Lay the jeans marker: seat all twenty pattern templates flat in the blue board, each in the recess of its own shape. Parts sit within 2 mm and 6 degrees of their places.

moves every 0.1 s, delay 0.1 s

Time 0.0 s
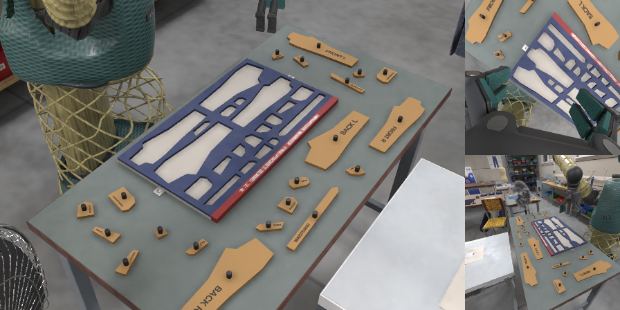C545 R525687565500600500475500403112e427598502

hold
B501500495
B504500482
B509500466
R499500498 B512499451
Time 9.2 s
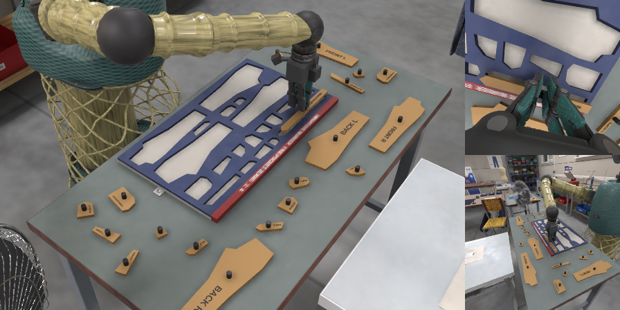C545 R545738541500600500560500580010e447645480

R498503501
R500502500
R500502500
R500504500
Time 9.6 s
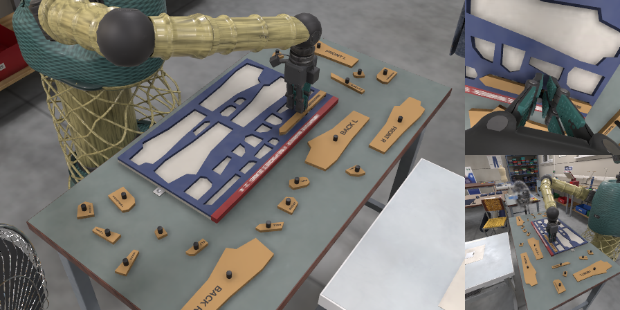C545 R544739541500600500560500580010e447646480

R500505501
R500505501
R500504500
R500502500
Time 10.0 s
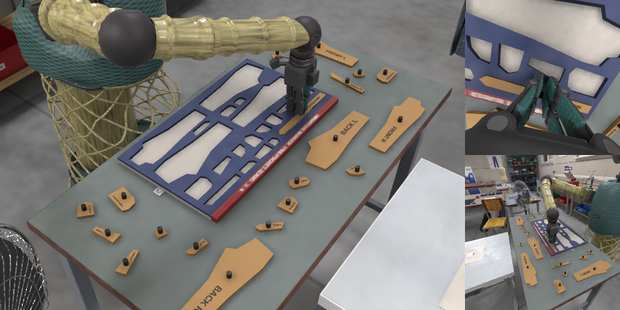C545 R544742541500600500561500580010e447646480

hold
hold
R500501500500500500510
R500501500500500500509
hold
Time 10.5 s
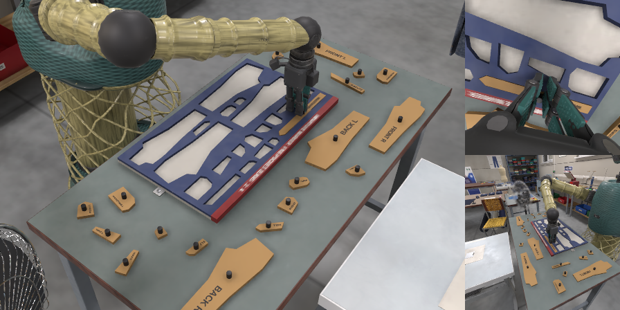C545 R544742541500600500561500580016e447646480

hold
R500498500
R500494500
R500487501e498497500
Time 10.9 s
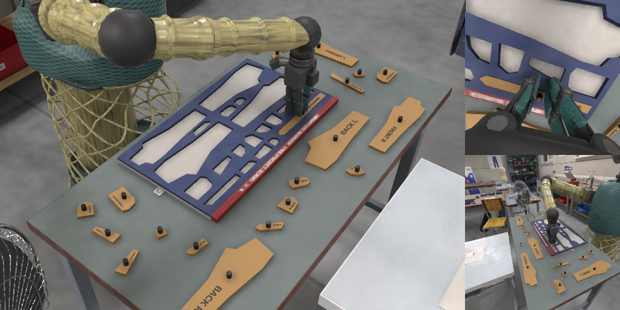C545 R544741541500600500560500580020e447646480

R500481501e496494500
R504483500500500500512e500494503
R512491499e507498506
R524498498500502500500e515503509
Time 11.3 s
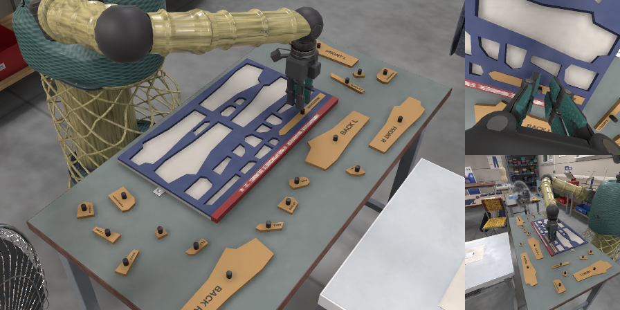C545 R545735541500600500560500580026e446644480

R535500497500503500500e524507514
R546500497500503500500e531509519
R555500495499504500500e537512524
R561501494499505500500e540514529
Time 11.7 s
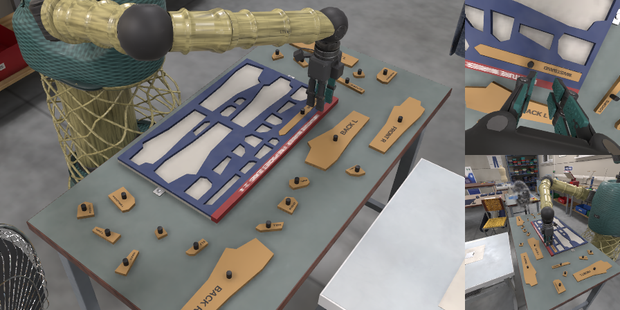C545 R562734539500600500564500577032e456647486

R563501494500505499500e542517532
R564500496500505499500e542519536
R563500496499505499500e543521541
R560502496499504499500e541523543
